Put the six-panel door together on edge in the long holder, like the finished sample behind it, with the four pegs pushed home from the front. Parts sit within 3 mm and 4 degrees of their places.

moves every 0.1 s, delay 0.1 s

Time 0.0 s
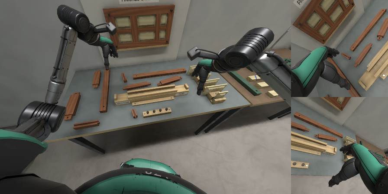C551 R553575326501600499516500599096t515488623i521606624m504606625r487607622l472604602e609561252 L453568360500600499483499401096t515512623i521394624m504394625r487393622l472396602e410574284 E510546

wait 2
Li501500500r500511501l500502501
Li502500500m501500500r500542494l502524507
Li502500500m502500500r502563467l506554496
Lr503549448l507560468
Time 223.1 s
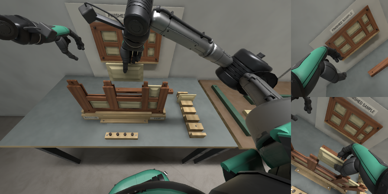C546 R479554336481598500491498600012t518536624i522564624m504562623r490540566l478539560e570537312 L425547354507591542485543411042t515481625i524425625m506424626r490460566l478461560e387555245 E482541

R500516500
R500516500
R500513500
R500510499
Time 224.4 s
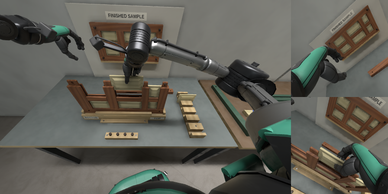C546 R479569336481598500491498600012t518536624i522564624m504562623r490540566l478539560e573544310 L425547354507591542485543411042t515481625i524425625m506424626r490460566l478461560e387555245 E482541

R500522500e505507497
R500518500e504506498
R500514499
R500510499
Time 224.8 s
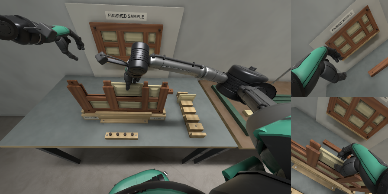C546 R479578336481598500490498600012t518536624i522564624m504562623r490540566l478539560e574547309 L425547354507591542485542411042t515481625i524425625m506424626r490460566l478461560e387555245 E482541

R500506500
R500504500
hold
hold
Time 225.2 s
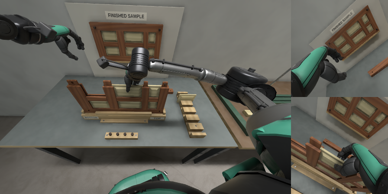C546 R479580336481598501490498600012t518536624i522564624m504562623r490540566l478539560e575549309 L425547354507591542485543411042t515481625i524425625m506424626r490460566l478461560e387555245 E482541

hold
Rt500512496i500494498m500495498
Rt500499500i500499500m500499500
Ri500501500m500501500
Rt500499500i500502500m500502500
Rt500499500i500502500m500502500
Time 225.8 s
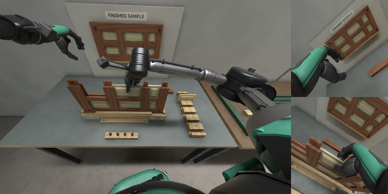C546 R479580336481598501490498600016t518533624i522565624m504563623r490540566l478539560e575549309 L425547354507591542485543411042t515481625i524425625m506424626r490460566l478461560e387555245 E482541

Rt500498500i500503500m500503500
Rt499487500i500509501m501509501
Rt498488500i501509501m501509502
Rt498491500i501505500m502506501
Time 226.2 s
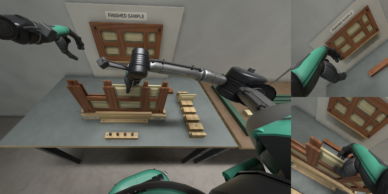C546 R479581335481598500490498600030t517526624i522572625m504570624r490540566l478539560e575549309 L425547354507591542485543411042t515481625i524425625m506424626r490460566l478461560e387555245 E482541

Ri501500500m502501501
Rm501500500
Rt499499500
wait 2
R500499501
hold
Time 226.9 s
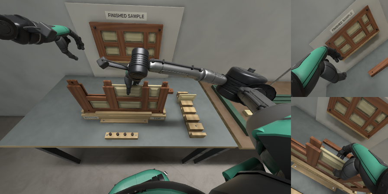C546 R479580336481598500490498600039t515520624i524574625m506573625r490540566l478539560e575549309 L425547354507591542485543411042t515481625i524425625m506424626r490460566l478461560e387555245 E482541

R500500501
R500500501
R500497501 L498502500499500500500
R500491500 L493505501
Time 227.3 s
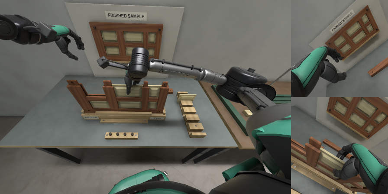C546 R479580336481598500490498600039t515520624i524574625m506573625r490540566l478539560e575549309 L425547354507591542485543411042t515481625i524425625m506424626r490460566l478461560e387555245 E482541

R501481500 L485512502498500500500
R502469500 L476520503496500500500
R511466507 L469526504494500501500
R524473517500501500500 L464529505494500501500
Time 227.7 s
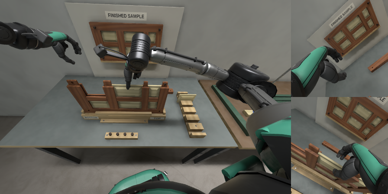C546 R479573336481598501490498600039t515520624i524574625m506573625r490540566l478539560e574546310 L418552355507592538485539409042t515481625i524425625m506424626r490460566l478461560e386556244 E482541

R536483524e529489489 L462532505494500501500
R542492527499501500500 L462533505494500502500
R544499527499501500500 L462532506493500502500
R545503526500502500500 L462532506493499501500
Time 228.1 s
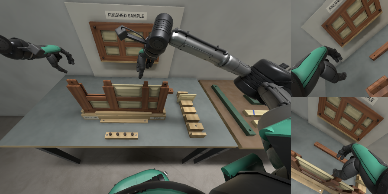C546 R495564347481598500492498600039t515520624i524574625m506573625r490540566l478539560e585541306 L400568357505596528484529406042t515481625i524425625m506424626r490460566l478461560e385557242 E482541

R546508524500502500500 L463531505494499501500
R546512522 L467529504495500501500
R546516520500501499500 L474522503496500501500
R546520517500502499500e525495475 L482515502497500501500
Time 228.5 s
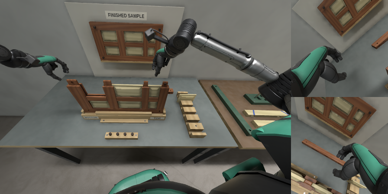C546 R516568357482598500494499600039t515520624i524574625m506573625r490540566l478539560e599541296 L385581358504598519484520403042t515481625i524425625m506424626r490460566l478461560e387557245 E482541

R544523513e524494474 L490508501
R543526510500501500500e521496474
R542530507499501500500e518495476
R540532505
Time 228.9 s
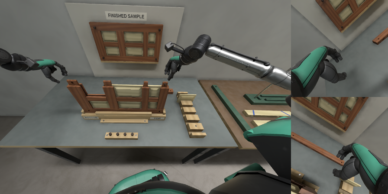C546 R535580363482598500496499600039t515520624i524574625m506574625r490540566l478539560e609540285 L381584359503598517484518403042t515481625i524425625m506424626r490460566l478461560e388557247 E482541

R539534504500501500500
R538534504500502500500
R538534503
R538534503500501500500
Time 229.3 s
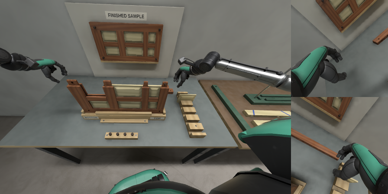C546 R552594365482598500497500600039t515520624i524574625m506574625r490540566l478539560e615538276 L381584359503598518484518403042t515481625i524425625m506424626r490460566l478461560e388557247 E482541

R537532503500501500500
R534530502
R527524502
R518516501500501500500
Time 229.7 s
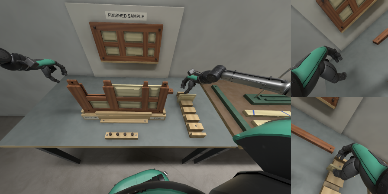C546 R566606366482598500498500600039t515520624i524574625m506574625r490540566l478539560e617536271 L381584359503598518484518403042t515481625i524425625m506424626r490460566l478461560e388557247 E482541

R509509501
R504504500
hold
hold
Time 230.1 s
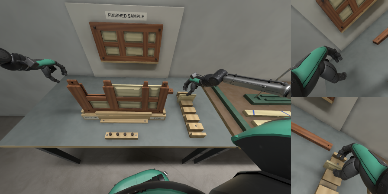C546 R571611366482598500499500600039t515520624i524574625m506574625r490540566l478539560e618536271 L381584359503598518484518403042t515481625i524425625m506424626r490460566l478461560e388557247 E482541

hold
R499505500500500499500t500502500i500499500
R499512500t501511498i500495499m500496499r500500498l501500498
R500519500t500503500i500499500m500499500r499500500l501500500
R501521501500500499500t501510498i499495499m500495499r500500499l500500499
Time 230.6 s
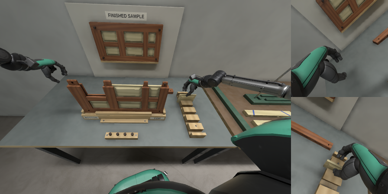C546 R571614366483599500499500600034t515523624i524572625m506573625r490540566l478539559e617537272 L381584359503598518484518403042t515481625i524425625m506424626r490460566l478461560e388557247 E482541

R500519500t499496501i500501501m500500501r500500501l500500501
R499515500500499499500
R500509500
hold
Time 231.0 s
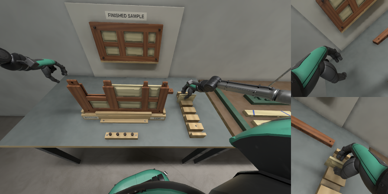C546 R571622366484599499498500600031t515525624i523571626m506571625r490540566l479539560e616540274 L381584359503598518484518403042t515481625i524425625m506424626r490460566l478461560e388557247 E482541

Rt500499500
hold
Rt501507500i497493500m498493500
Rt502515499i498491499m498490497
Rt503520496i499488497m499489496
